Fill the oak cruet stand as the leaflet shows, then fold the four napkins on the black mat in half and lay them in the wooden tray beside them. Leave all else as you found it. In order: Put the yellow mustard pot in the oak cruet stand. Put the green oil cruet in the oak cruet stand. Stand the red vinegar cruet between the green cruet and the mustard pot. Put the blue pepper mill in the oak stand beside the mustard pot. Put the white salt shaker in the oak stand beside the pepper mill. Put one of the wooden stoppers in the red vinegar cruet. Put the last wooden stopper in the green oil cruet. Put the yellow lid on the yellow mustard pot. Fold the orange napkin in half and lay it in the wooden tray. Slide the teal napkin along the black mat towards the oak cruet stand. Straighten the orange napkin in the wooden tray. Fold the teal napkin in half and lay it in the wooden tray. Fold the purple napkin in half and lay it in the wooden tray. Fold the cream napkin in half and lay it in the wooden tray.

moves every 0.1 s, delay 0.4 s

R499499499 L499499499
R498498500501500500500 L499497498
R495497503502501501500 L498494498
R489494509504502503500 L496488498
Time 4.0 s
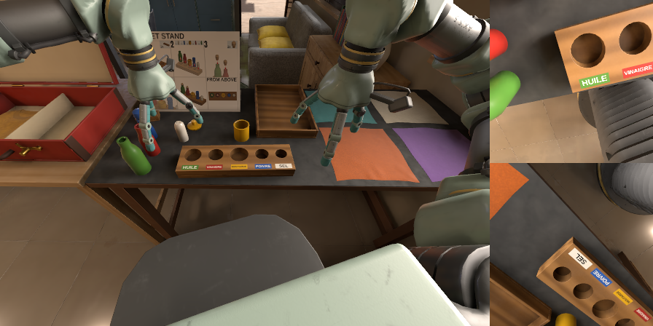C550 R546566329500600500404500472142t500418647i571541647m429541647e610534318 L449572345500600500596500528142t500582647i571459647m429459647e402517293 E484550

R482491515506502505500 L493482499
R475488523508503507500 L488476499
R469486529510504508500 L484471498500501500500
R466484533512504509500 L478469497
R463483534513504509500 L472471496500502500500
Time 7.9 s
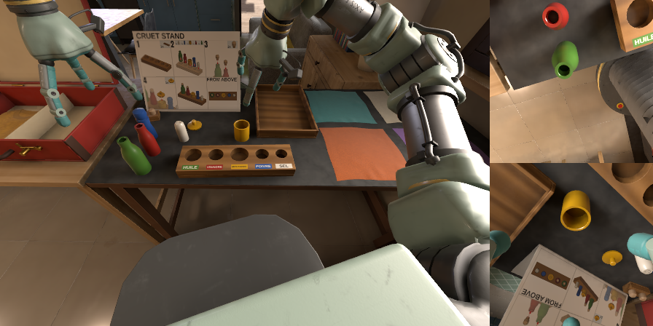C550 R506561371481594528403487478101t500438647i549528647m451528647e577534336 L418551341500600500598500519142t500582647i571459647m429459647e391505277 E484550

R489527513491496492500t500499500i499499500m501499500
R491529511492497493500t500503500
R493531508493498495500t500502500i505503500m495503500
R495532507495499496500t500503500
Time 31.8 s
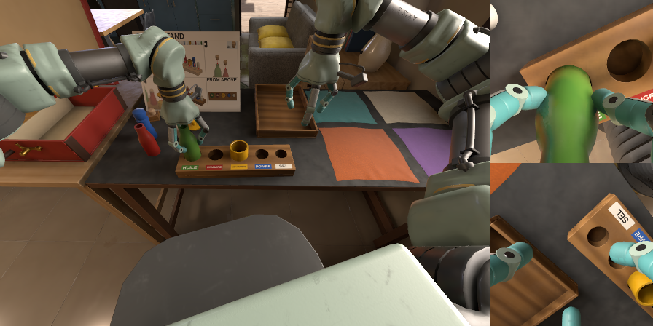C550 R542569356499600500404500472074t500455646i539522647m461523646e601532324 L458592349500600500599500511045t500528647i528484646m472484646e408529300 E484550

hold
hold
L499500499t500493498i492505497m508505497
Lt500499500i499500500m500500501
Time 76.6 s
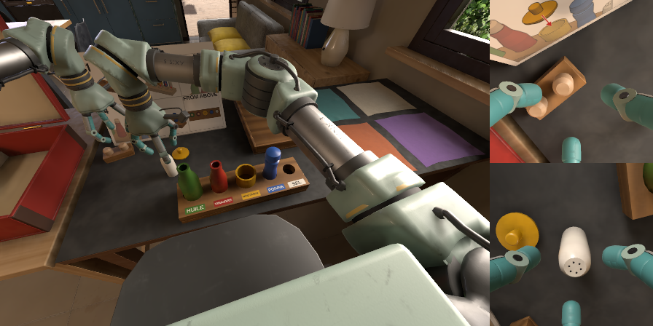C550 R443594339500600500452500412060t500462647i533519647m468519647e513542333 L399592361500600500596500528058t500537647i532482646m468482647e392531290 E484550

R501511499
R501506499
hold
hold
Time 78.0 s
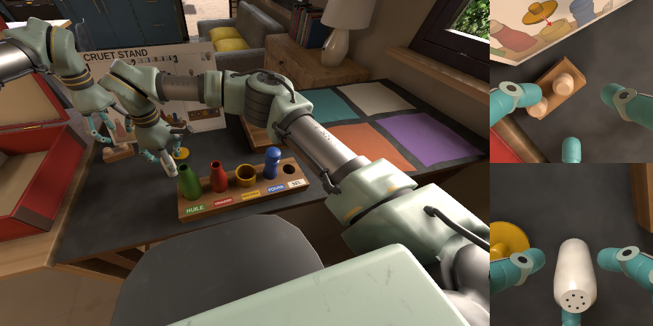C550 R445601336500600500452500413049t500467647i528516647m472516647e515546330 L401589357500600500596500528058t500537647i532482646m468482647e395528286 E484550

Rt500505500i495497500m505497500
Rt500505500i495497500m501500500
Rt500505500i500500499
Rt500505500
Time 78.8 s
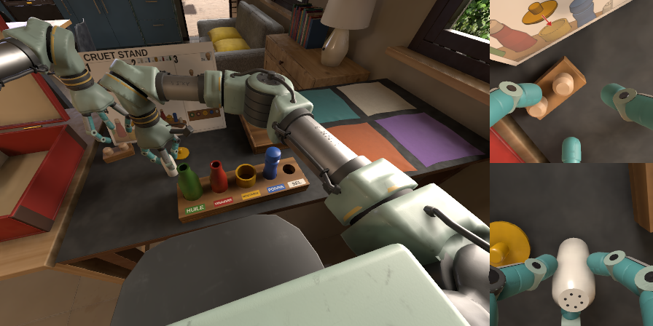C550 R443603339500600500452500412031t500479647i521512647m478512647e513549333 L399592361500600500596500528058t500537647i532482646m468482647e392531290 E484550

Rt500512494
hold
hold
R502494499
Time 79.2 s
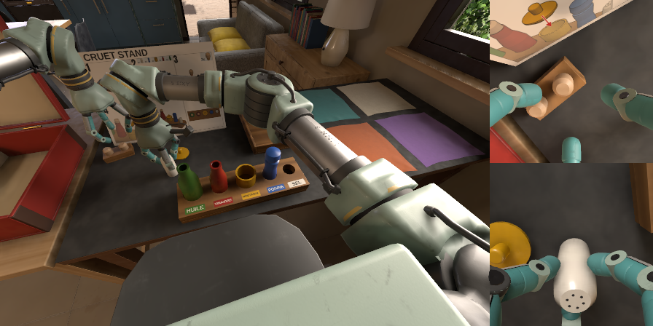C550 R445601336500600500451500413028t500481647i520511646m479511647e515546330 L401589357500600500596500528058t500537647i532482646m468482647e395528286 E484550

R502489500
R503479500
R503470500
R504461500
R505455500
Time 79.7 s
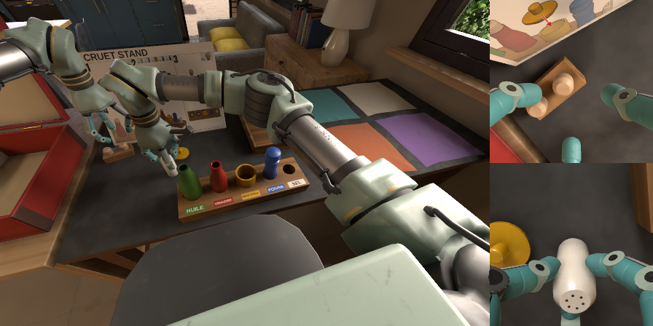C550 R445600336500600500452500413027t500481646i520511646m479511647e516546330 L401590357500600500596500528058t500537647i532482646m468482647e395528286 E484550

R507453500
R511454501500501500500e504475498
R520460503499504500500e514479502
R531468506499507500500i482492491m519492491
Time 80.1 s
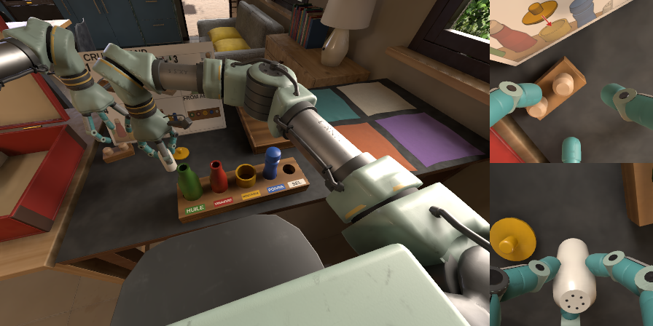C550 R446591336500600501452501413027t500481646i520511646m479511647e516538329 L401589357500600500596500528058t500537647i532482646m468482647e395528286 E484550

R545478509500510500500
R555486512500513500500
R563491513500515500500
R565493514500516500500
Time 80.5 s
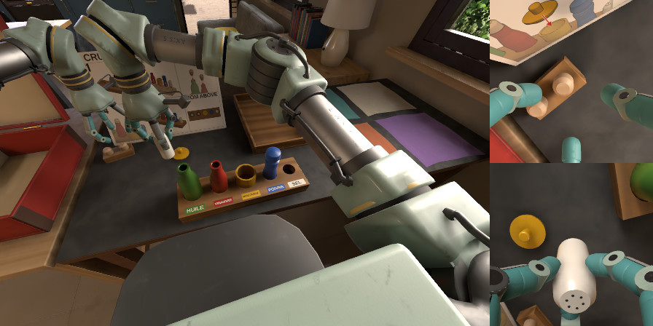C550 R447580341500600500450500414027t500481646i520511646m479511647e518532334 L398592361500600500596500528058t500537647i532482646m468482647e392531290 E484550

R566494514500516500500
R566494514500516500500
R566494513499516499500
R566494512499516499500
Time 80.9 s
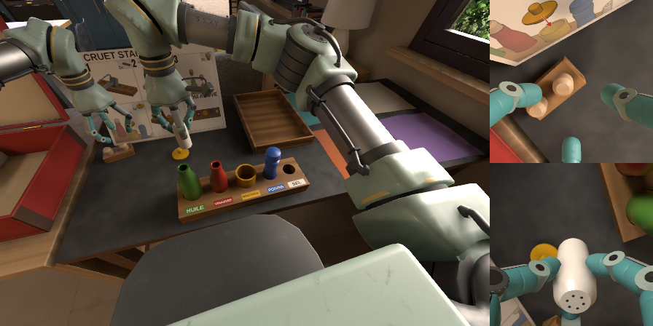C550 R464575345500600500438500422027t500482646i520511646m480511647e536531339 L399592361500600500596500528058t500537647i532482646m468482647e392531290 E484550

R565496509500517499500e556507498
R564497506500517500500e557509495
R563499502500518500500
R562500500500518500500
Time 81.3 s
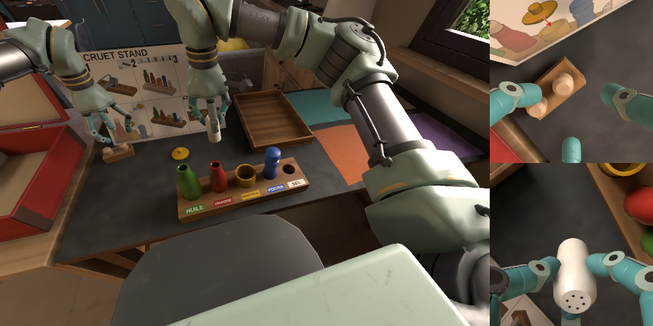C550 R488571346500600500425500434027t500482646i520511646m480511647e558529337 L401589357500600500596500528058t500537647i532482646m468482647e394528286 E484550

R560501497500518499500
R558501495500517499500
R552502489500515499500
R546502483500512500500
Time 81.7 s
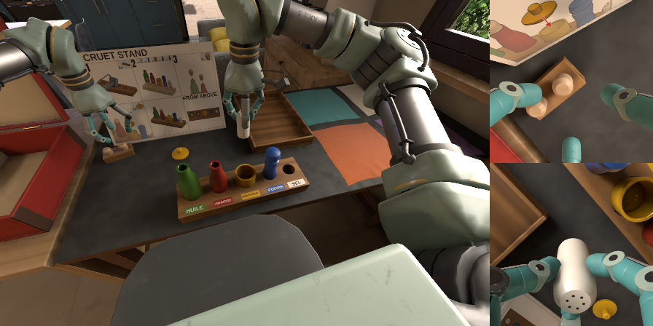C550 R508571348500600500413500450027t500482646i520511646m480511647e577532335 L401589357500600500596500528058t500537647i532482646m468482647e394529286 E484550

R537503474500508500500
R529504468
R522507466
R516511469i482493492m519493491
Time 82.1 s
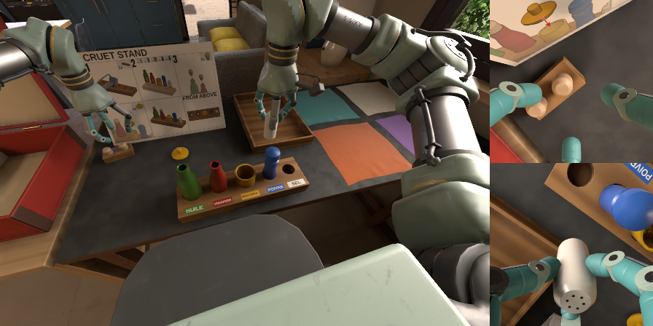C550 R526572347500600501406500467027t500482646i520511646m480511647e593534329 L401589357500600500596500528058t500537647i532482646m468482647e394528286 E484550

R511516477
R507520484
R504524491
R502526495499500500500
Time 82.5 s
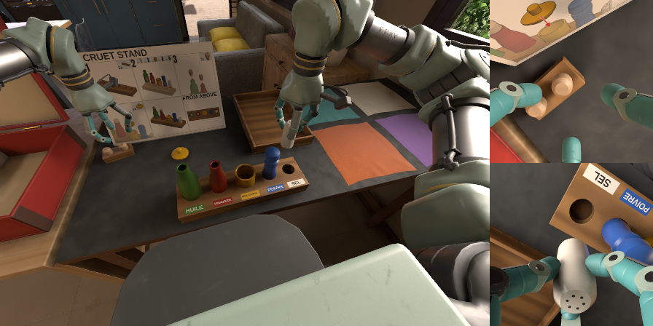C550 R536574338500600501404500472027t500482646i520511646m480511647e602537325 L401589357500600500596500528058t500537647i532482646m468482647e394528287 E484550

R500526498
R500523499
R500518499
R500512498
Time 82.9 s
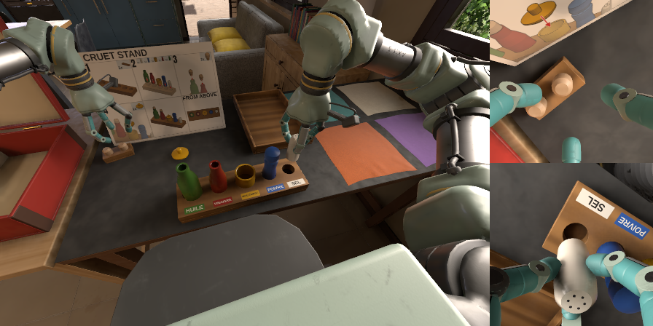C550 R538581333500600501404500472027t500482646i520511647m480512647e605543324 L401589358500600500596500528058t500537647i532482646m468482647e394529287 E484550

hold
hold
hold
hold
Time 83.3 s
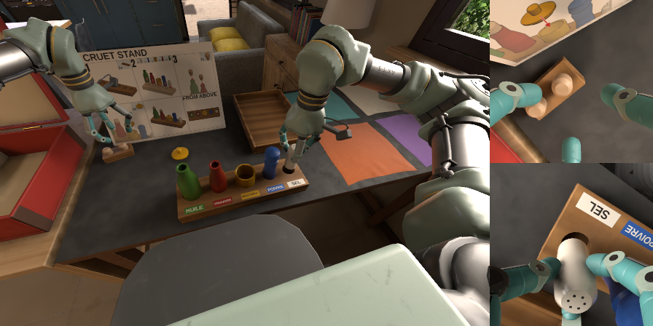C550 R538588333500600500404500472027t500482646i520511647m480512647e605547323 L401589358500600500596500528058t500537647i532482646m468482647e394529287 E484550

hold
hold
R499499499
R498499499
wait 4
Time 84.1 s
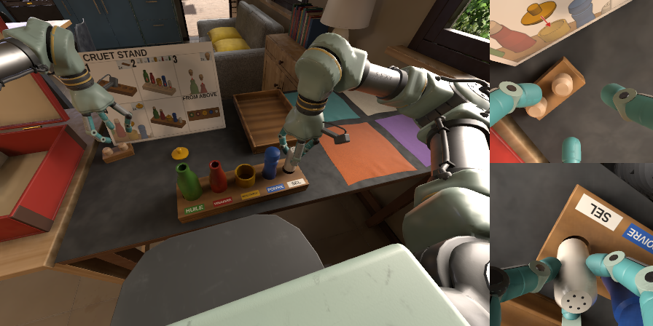C550 R538590333500600500404500472027t500482646i520511647m480512647e605548323 L401589357500600500596500528058t500537647i532482646m468482647e394529287 E484550

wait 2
R500500498i481494492
R500501498
R500503498
R499505498
R499507498
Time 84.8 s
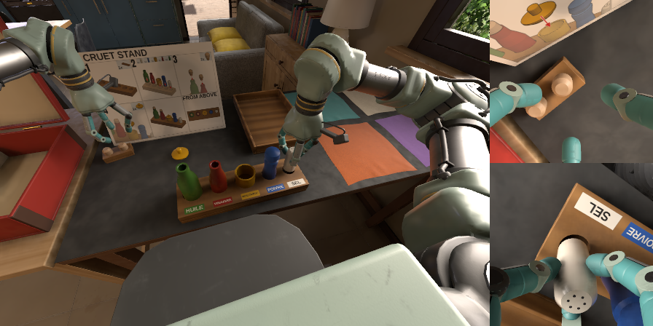C550 R538590333500600500404500472027t500482646i520511647m480512647e605548324 L401589358500600500596500528058t500537647i532482646m468482647e394529287 E484550

R500509499
R500510499
R500510499
R500509499
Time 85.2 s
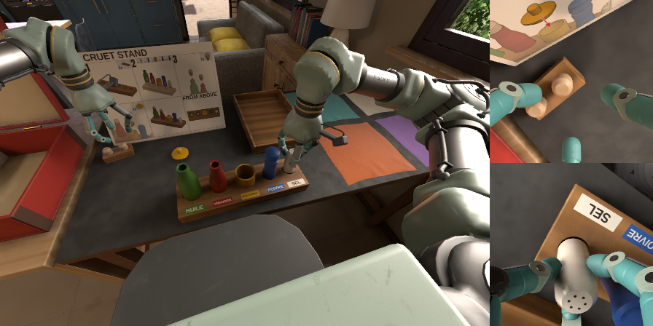C550 R538592332500600500404500472027t500482646i520512647m480512647e605549323 L401589358500600500596500528058t500537647i532482646m468482647e394529287 E484550

R500508499
R500506499
R500504499
hold
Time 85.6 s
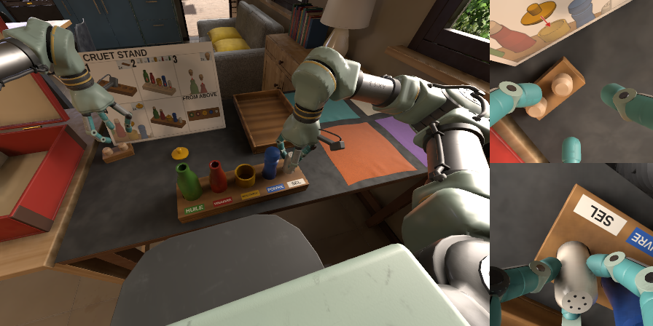C550 R538595332500600500404500472027t500482646i520512647m480512647e606551323 L401589358500600500596500528058t500537647i532482646m468482647e394529287 E484550

hold
hold
Rt500505497i490496496m510496496
Rt500500501i499500500m501500500
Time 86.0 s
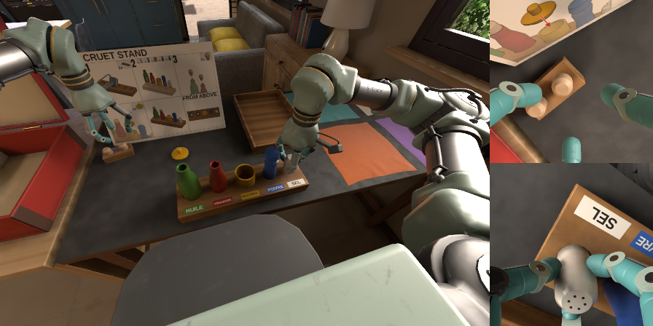C550 R538597332500600500404500472027t500482646i520512647m480512647e606552323 L401589357500600500596500528058t500537647i532482646m468482647e394529287 E484550

Rt500498500i501501500m499501500
Rt500497500i502502500m498501500
Rt500497499i503502500m497502500
Rt500490500i507504500m494504500
Rt500487501i509505500m491505500
Ri507504500m494504500
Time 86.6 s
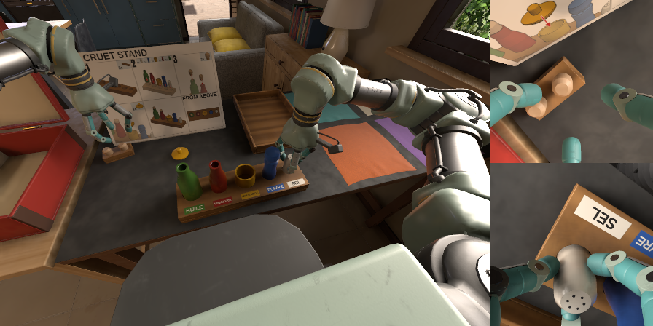C550 R538597332500600500404500472031t500480646i521513647m478513647e606552323 L401589358500600500596500528058t500537647i532482646m468482647e394529287 E484550

hold
Rm499500500
Rt500499500
hold
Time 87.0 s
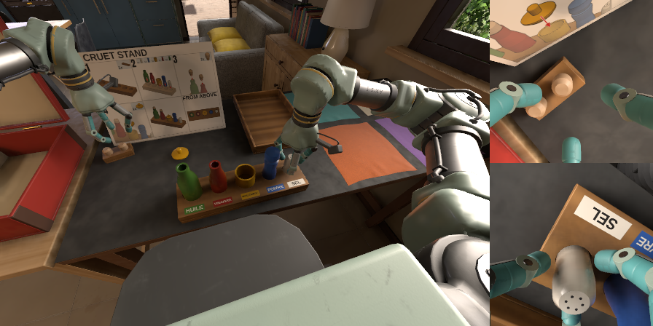C550 R538597332500600500404500472051t500468647i529517647m470517647e606552323 L401589357500600500596500528058t500537647i532482646m468482647e394529287 E484550

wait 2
R500495498
R500491498
R500482498
R500475499
R500467500
R502463501
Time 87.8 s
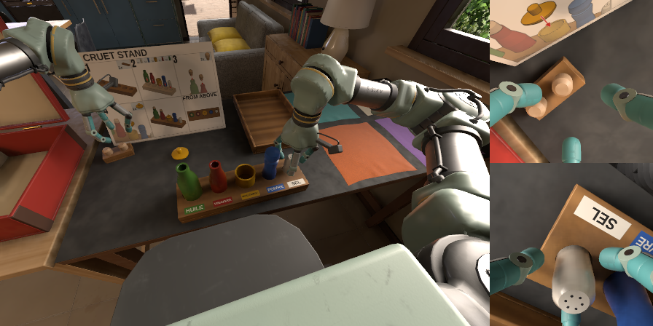C550 R538596332500600500404500472054t500465647i530518647m469517647e606552323 L401589358500600500596500528058t500537647i532482646m468482647e394529287 E484550

R508462505
R516464509
R527469517
R535473523
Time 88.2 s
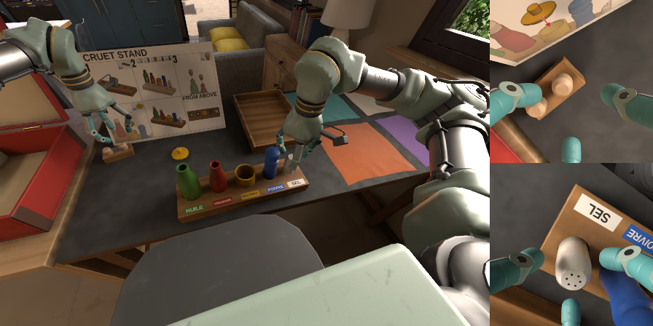C550 R538588333500600500404500472054t500465647i530518647m469517647e605546324 L401589358500600500596500528058t500537647i532482646m468482647e394529287 E484550

R542476528
R545477530
R547478531
R547479531
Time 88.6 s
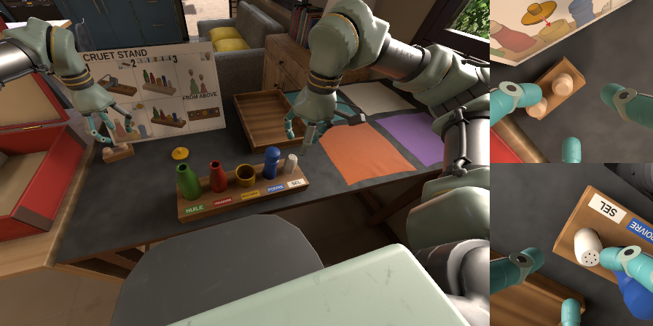C550 R545577337500600500404500472054t500465647i530518647m469517647e610539320 L401589357500600500596500528058t500537647i532482646m468482647e394529287 E484550

R544480529
R539482525
R530486519
R521490513
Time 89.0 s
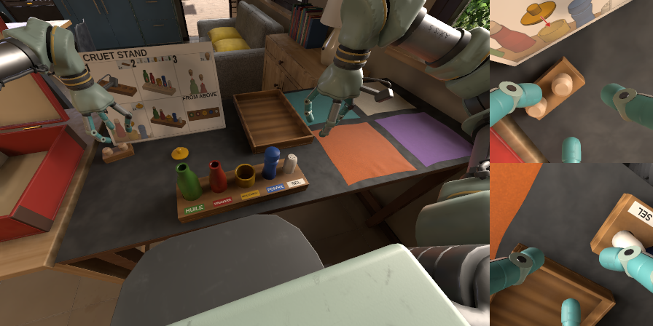C550 R560570348500600499404499472054t500465647i530518647m469517647e617534313 L401589358500600500596500528058t500537647i532482646m468482647e394529287 E484550

R511493507
hold
hold
hold
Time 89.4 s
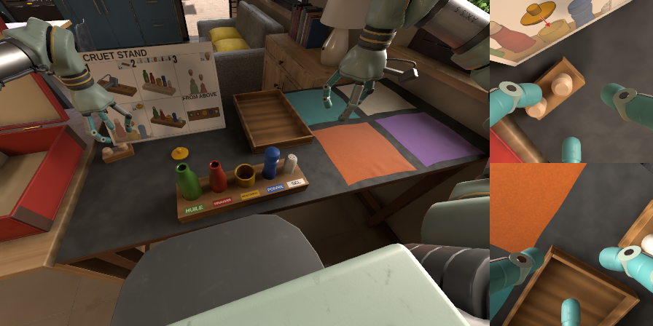C550 R571566355500600499404500472054t500465647i530518647m469517647e619531310 L401589358500600500596500528058t500537647i532482646m468482647e394529287 E484550

hold
hold
hold
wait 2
L499501498t500495500i496502500m505503500
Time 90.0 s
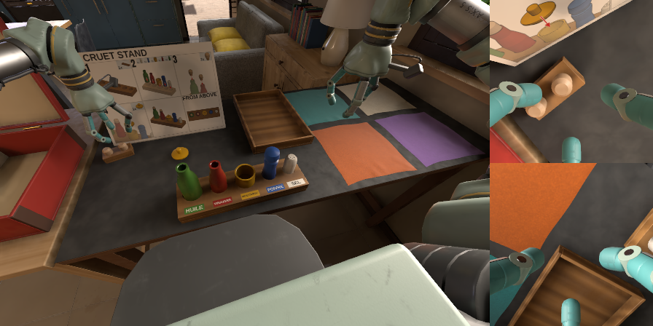C550 R572565356500600500404500472054t500465647i530518647m469517647e619531310 L401589358500600500596500528058t500537647i532482646m468482647e394529287 E484550

L498503499
L497508499t500495500i496502500m505503500
L496512499t500499500i499500500m502501499
L495516499t500496499i495503499m506504498
L495518499t500498500i498501500m501501500
L496519499t500496499i495503499m505503499
L497519499t500501500i501500500m499499500
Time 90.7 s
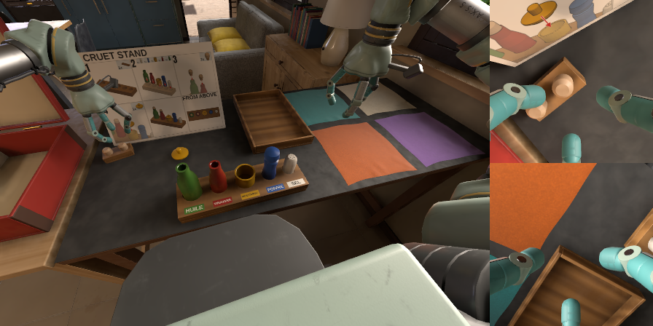C550 R572565356500600500404500472054t500465647i530518647m469517647e619531310 L400591358500600500596500528048t500532647i528484646m473484647e394530287 E484550

L498518499t500501500i500500501m499499500
L499517498t500501501
L499516498
L500514498
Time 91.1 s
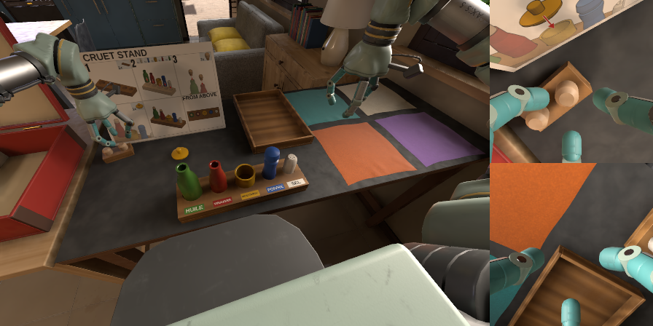C550 R572565356500600500404500472054t500465647i530518647m469517647e619531310 L399597358500600500596500528041t500529646i525485646m476487646e393534287 E484550

L500511498
L500507498
hold
hold
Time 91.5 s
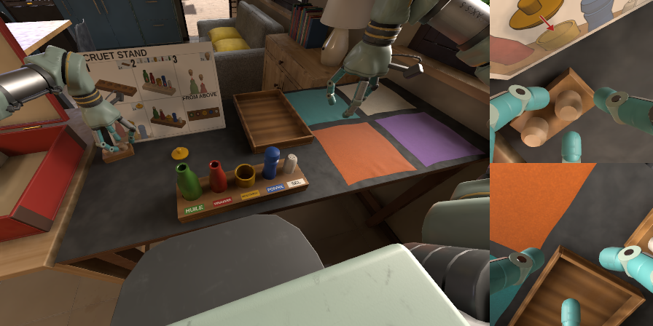C550 R572565356500600500404500472054t500465647i530518647m469517647e619531310 L398603358500600500596500528043t500530647i526485647m475485646e393537287 E484550

hold
Lt500495500i496503500m503502501
Li495503500
Lt500495500i495503500m504502501
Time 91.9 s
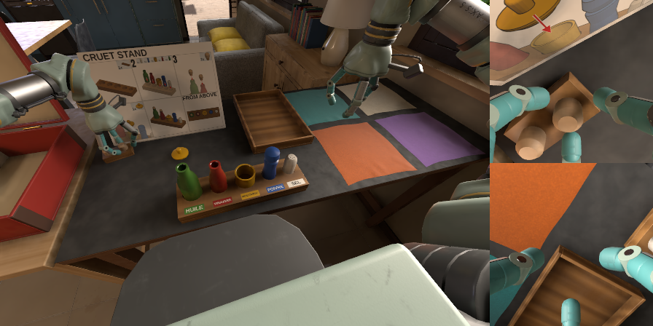C550 R572565356500600500404500472054t500465647i530518647m469517647e619531310 L398606358500600500596500528043t500530647i526485647m475485646e392538287 E484550

Lt500495500i495503500m505503500
L500500499t500495500i499500500m505503500
Lt500495500i499500499m506503499
Lt500495500m505503500
Lt500495500m505503500
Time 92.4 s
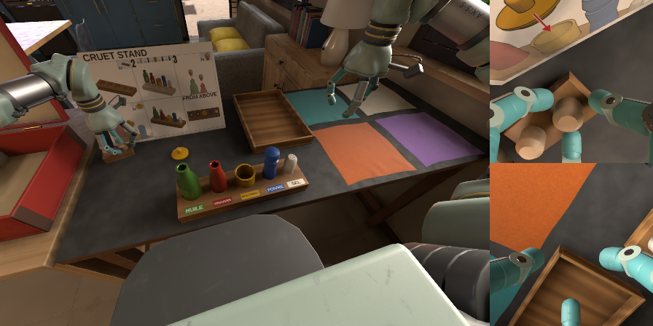C550 R572565356500600500404500472054t500465647i530518647m469517647e619531310 L398605358500600500596500528035t500524647i522487647m477487647e392538287 E484550

Lt500495500m504503500
Lt500497498i495503498m504503498
Lt500490495i486508494m513508493
Lt500484491i479512489m521513486
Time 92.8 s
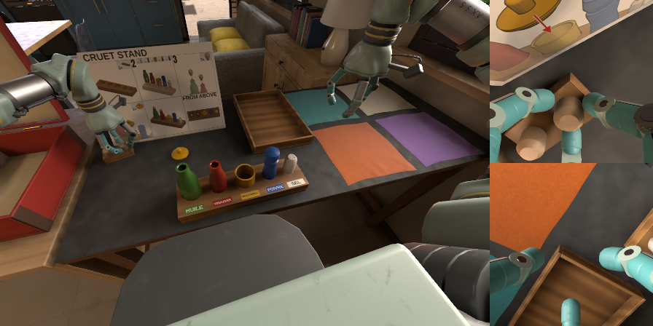C550 R572565356500600500404500472054t500465647i530518647m469517647e619531310 L398605358500600500596500528026t500518647i522487647m483490647e393538287 E484550

Lt500487493i484509492m517510489
Lt500488494i485508493m516509491
hold
Lm516509491
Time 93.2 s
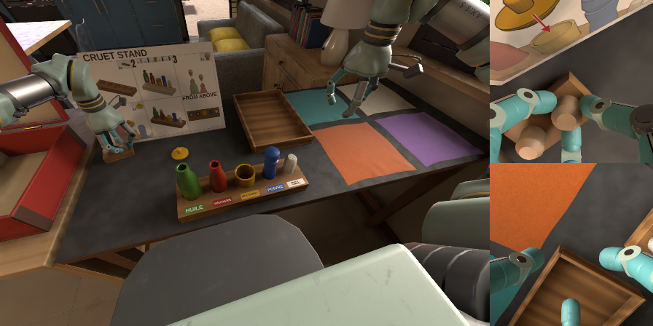C550 R572565356500600500404500472054t500465647i530518647m469517647e619531310 L398606358500600500596500528020t500516646i519489646m485491646e393538288 E484550

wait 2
L499497498
L499495498
L500491498
L500487499
L500483499
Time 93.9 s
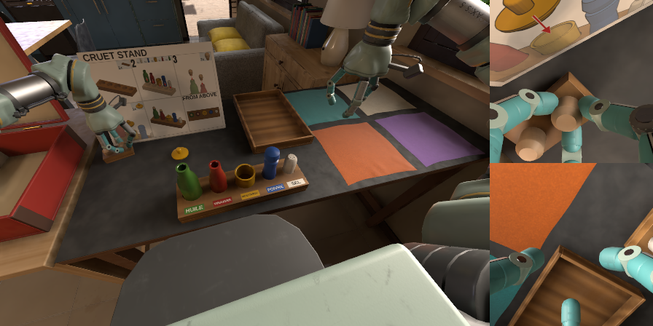C550 R572565356500600500404500472054t500465647i530518647m469517647e619531310 L398606358500600500596500528020t500515646i518489646m485492646e393538287 E484550

L500480498
L503478497
L506475495
L512470493
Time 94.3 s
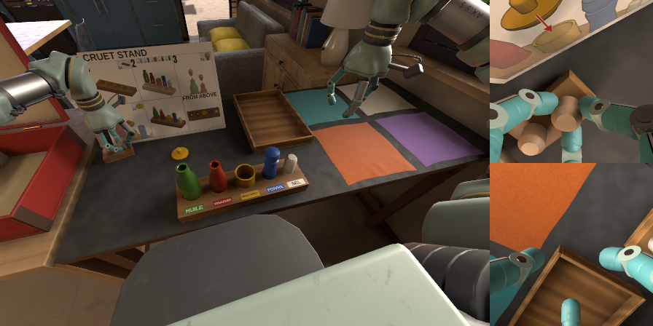C550 R572565356500600500404500472054t500465647i530518647m469517647e619531310 L398603358500600500596500528020t500515646i518489646m485492646e393536287 E484550

L519465490
L526460486
L531458484
L535458482
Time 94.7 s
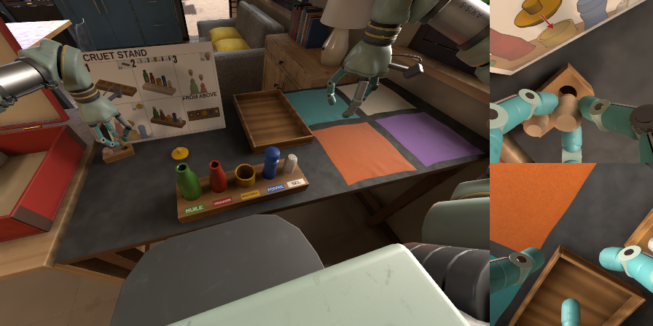C550 R572565356500600500404500472054t500465647i530518647m469517647e619531310 L400596357500600500596500528020t500515646i518489646m485492646e393532286 E484550

L537460481
L542465479
L546471477
L551477475
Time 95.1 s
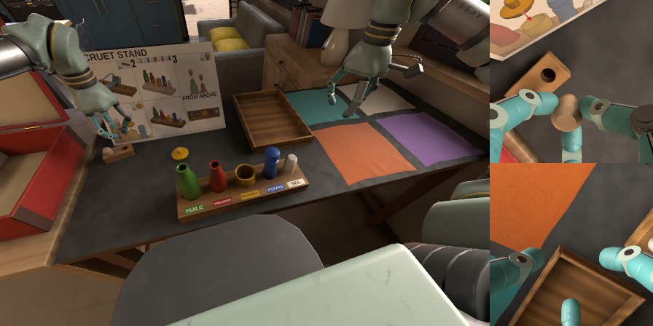C550 R572565356500600500404500472054t500465647i530518647m469517647e619531310 L408584354500600501596500528020t500515646i518489646m485492646e393523284 E484550

L554483473e508492503
L557486473
L557488472
L558489472
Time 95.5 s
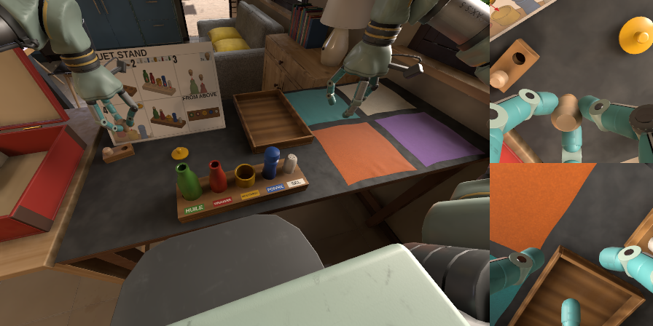C550 R572565356500600500404500472054t500465647i530518647m469517647e619531310 L422573348500600501596500528020t500515646i518489646m485492646e394516282 E484550

L557489472
L558489472
L556489472
L554491473
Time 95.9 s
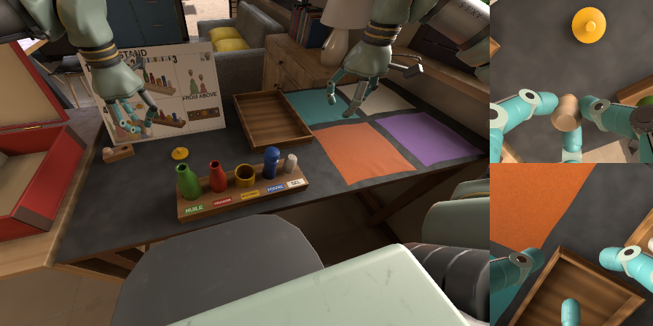C550 R572565356500600500404500472054t500465647i530518647m469517647e619531310 L440569339500600501596500528020t500515646i518489646m485492646e397514284 E484550

L550493474t499489495i485508492
L546496475
L542499476
L539501478
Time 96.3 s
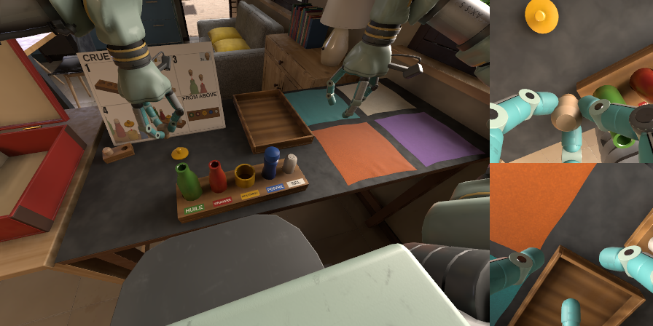C550 R572565356500600500404500472054t500465647i530518647m469517647e619531310 L459566331500600500596500528020t500515646i518489646m485492646e405511287 E484550

L536503479
L531505482
L524508485t499488494i484509492m517509490
L516511490
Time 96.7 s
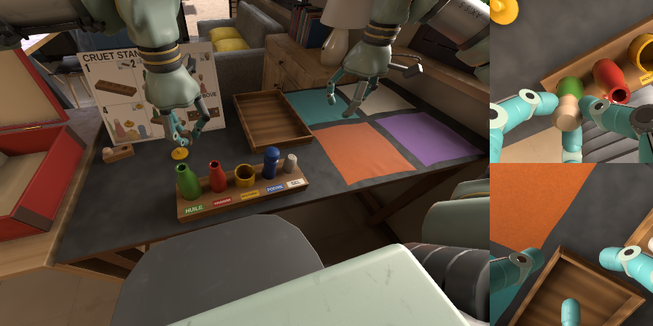C550 R569570361500600500404500472054t500465647i530518647m469517647e616535314 L471570328500600500596500528020t500515646i518489645m485492646e409515296 E484550

L509513493t499487494i483509491m518510489
L503512496i482509491
L500509498t499487493i482510490m519510488
Lt499486493
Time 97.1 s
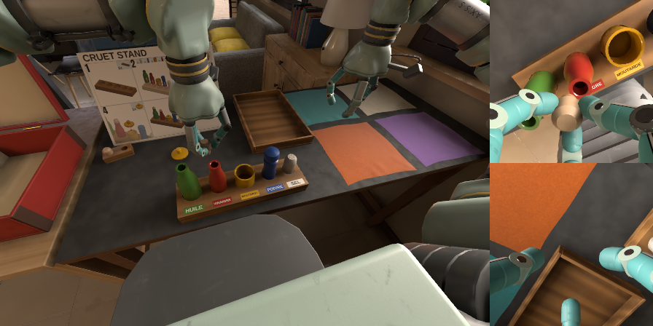C550 R569570361500600500404500472054t500465647i530518647m469517647e616535314 L481572323500600500596500528019t500515646i518489645m485492646e415516299 E484550

Lt499486493i481510490m520511488
Lt499486493i480511489
Lt499486492m521511487
Lt499486492
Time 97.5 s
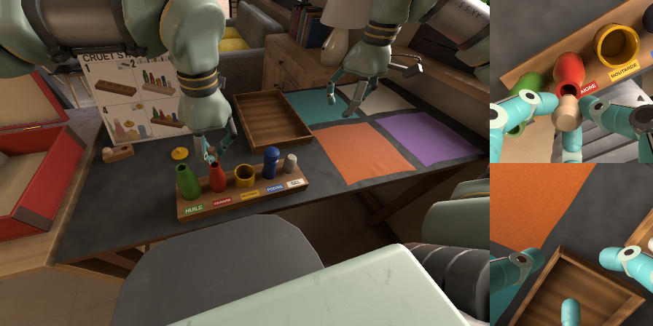C550 R569570361500600500404500472054t500465647i530518647m469517647e615535314 L482576322500600500596500528019t500515646i518489645m485492646e415518300 E484550

hold
hold
L500499498
L500500498501500500500t499485492i479512487m522512486
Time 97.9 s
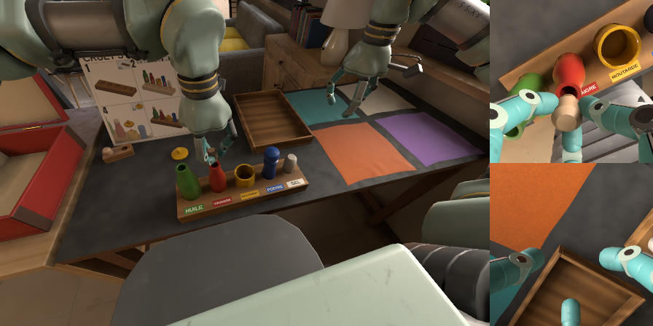C550 R569570361500600500404500472054t500465647i530518647m469517647e616535314 L482576322500600500596500528019t500515645i518489645m485492646e415518301 E484550

L500502498t499485492
L499503498502500501500t499484492i478512487
L499504497503500501500t499484492
L499505497
L500505497502500501500
L500506498
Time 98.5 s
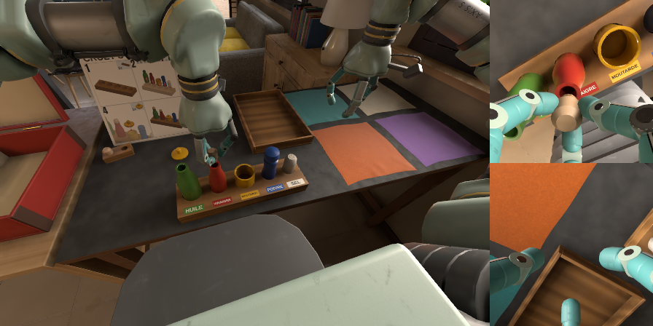C550 R569570361500600500404500472054t500465647i530518647m469517647e616535314 L482576322500600501596500528019t500515645i518490645m485492646e415519301 E484550

L500506499
L499507499
L499506499
L499506498
